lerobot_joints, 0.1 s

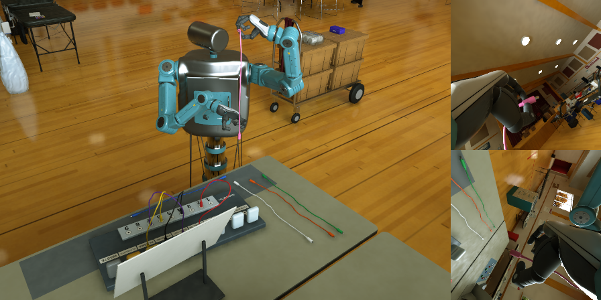R joints 48 0 -51 115 28 -67 -58, 445 146 368, 85 31 -43, -34 94 0, 29, tips 16 17 107, 16 77 108, 6 44 74. L joints 99 31 -24 74 141 -73 -23, 372 137 798, -16 -88 -44, 8 43 -90, 2, tips 17 -34 107, 19 -56 107, 7 -45 63. Torso joints 390. Base. Camera 2016 228 1244, -84 -7 -53, -8 100 0
{"right_j1.pos": 47.6, "right_j2.pos": -0.4, "right_j3.pos": -51.3, "right_j4.pos": 114.9, "right_j5.pos": 27.5, "right_j6.pos": -67.1, "right_j7.pos": -57.9, "right_grip.pos": 30, "right_thumb_x.pos": 15.7, "right_thumb_y.pos": 16.7, "right_thumb_z.pos": 106.8, "right_index_x.pos": 16.2, "right_index_y.pos": 77.3, "right_index_z.pos": 107.8, "right_middle_x.pos": 6.5, "right_middle_y.pos": 43.7, "right_middle_z.pos": 73.8, "left_j1.pos": 99.1, "left_j2.pos": 31.2, "left_j3.pos": -23.6, "left_j4.pos": 74.2, "left_j5.pos": 140.8, "left_j6.pos": -72.9, "left_j7.pos": -23.5, "left_grip.pos": 2, "left_thumb_x.pos": 17.2, "left_thumb_y.pos": -34.0, "left_thumb_z.pos": 106.5, "left_index_x.pos": 18.9, "left_index_y.pos": -56.1, "left_index_z.pos": 107.3, "left_middle_x.pos": 6.7, "left_middle_y.pos": -45.1, "left_middle_z.pos": 62.9, "t1.pos": 390.3, "forward.pos": 0.0, "left.pos": 0.0, "turn_left.pos": 0.0}

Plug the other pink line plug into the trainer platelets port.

{"right_j1.pos": 51.1, "right_j2.pos": 1.4, "right_j3.pos": -54.0, "right_j4.pos": 109.4, "right_j5.pos": 29.5, "right_j6.pos": -61.1, "right_j7.pos": -56.6, "right_grip.pos": 30, "right_thumb_x.pos": 15.6, "right_thumb_y.pos": 16.6, "right_thumb_z.pos": 106.8, "right_index_x.pos": 15.9, "right_index_y.pos": 77.3, "right_index_z.pos": 107.7, "right_middle_x.pos": 6.5, "right_middle_y.pos": 43.7, "right_middle_z.pos": 73.9, "left_j1.pos": 99.1, "left_j2.pos": 31.2, "left_j3.pos": -23.5, "left_j4.pos": 74.2, "left_j5.pos": 140.8, "left_j6.pos": -72.9, "left_j7.pos": -23.5, "left_grip.pos": 0, "left_thumb_x.pos": 18.0, "left_thumb_y.pos": -41.0, "left_thumb_z.pos": 103.5, "left_index_x.pos": 20.0, "left_index_y.pos": -49.8, "left_index_z.pos": 104.5, "left_middle_x.pos": 6.7, "left_middle_y.pos": -45.0, "left_middle_z.pos": 63.0, "t1.pos": 390.2, "forward.pos": 0.0, "left.pos": 0.0, "turn_left.pos": 0.0}
